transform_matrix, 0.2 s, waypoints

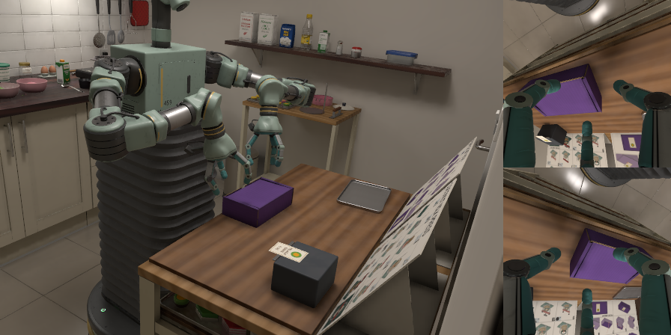R 435 -111 949, 19 25 -95, 5 96 27, 88, tips 0 -52 146, 45 26 146, -45 26 146. L 416 110 949, 22 -22 -95, -19 95 -26, 89, tips 0 52 147, 46 -26 147, -45 -26 147. Base. Camera 1152 -1024 1454, -54 76 -37, 80 60 8
right matrix: -0.981 0.051 0.188 0.435 0.099 0.962 0.253 -0.111 -0.168 0.266 -0.949 0.949; gripper: 0.088; thumb: 0.000 -0.052 0.146; index: 0.045 0.026 0.146; middle: -0.045 0.026 0.146
left matrix: -0.955 -0.193 0.224 0.416 -0.242 0.945 -0.219 0.110 -0.170 -0.264 -0.950 0.949; gripper: 0.089; thumb: 0.000 0.052 0.147; index: 0.046 -0.026 0.147; middle: -0.045 -0.026 0.147
base: 0.000 0.000 0.000

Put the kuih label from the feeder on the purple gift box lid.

right matrix: -0.963 0.127 0.237 0.436 0.188 0.947 0.259 -0.121 -0.192 0.294 -0.936 0.954; gripper: 0.076; thumb: 0.000 -0.043 0.146; index: 0.038 0.022 0.146; middle: -0.037 0.022 0.146
left matrix: -0.956 -0.195 0.220 0.416 -0.243 0.945 -0.219 0.110 -0.165 -0.262 -0.951 0.948; gripper: 0.078; thumb: 0.000 0.044 0.147; index: 0.039 -0.022 0.147; middle: -0.038 -0.022 0.147
base: 0.000 -0.001 0.001
